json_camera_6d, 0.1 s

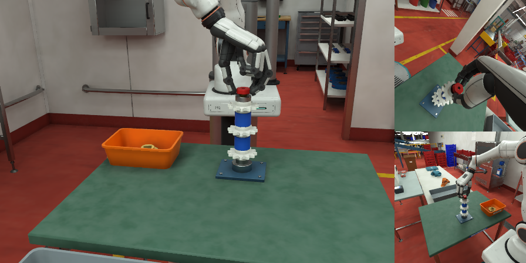R 127 -122 1061, 2 94 33, 100 -1 -3, 35, tips 21 38 177, 34 94 178, 9 94 178, -14 57 94, -30 55 85. Base. Camera 517, -2 -94 -35
{"arm": {"position": [0.127, -0.122, 1.061], "rotation": [0.021, -0.334, 0.942, 1.000, -0.013, -0.027], "gripper": 0.035, "thumb": [0.021, 0.038, 0.177], "index": [0.034, 0.094, 0.178], "middle": [0.009, 0.094, 0.178], "ring": [-0.014, 0.057, 0.094], "little": [-0.030, 0.055, 0.085]}, "base": [0.000, 0.000, 0.000]}

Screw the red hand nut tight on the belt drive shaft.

{"arm": {"position": [0.127, -0.121, 1.062], "rotation": [0.063, -0.347, 0.936, 0.998, 0.005, -0.066], "gripper": 0.032, "thumb": [0.022, 0.042, 0.176], "index": [0.034, 0.092, 0.178], "middle": [0.009, 0.093, 0.178], "ring": [-0.014, 0.057, 0.093], "little": [-0.030, 0.055, 0.085]}, "base": [0.000, 0.000, 0.000]}
